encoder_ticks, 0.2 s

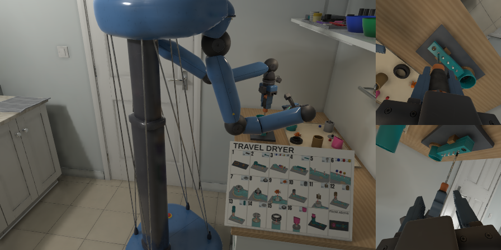R joints 39 10 94 72 -103 68, 512 -297 1021, 47 81 -34, -81 26 -52, 56. L joints -41 50 56 0 -105 -156, 545 -190 1020, 0 0 -100, 29 96 0, 31. Torso joints 738. Base. Camera -721 -939 1547, 61 67 -42, 74 -67 0
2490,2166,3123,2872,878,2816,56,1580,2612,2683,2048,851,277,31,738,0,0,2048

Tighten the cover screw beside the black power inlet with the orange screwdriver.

2490,2166,3124,2872,878,2817,56,1580,2612,2696,2047,837,317,0,738,0,0,2048
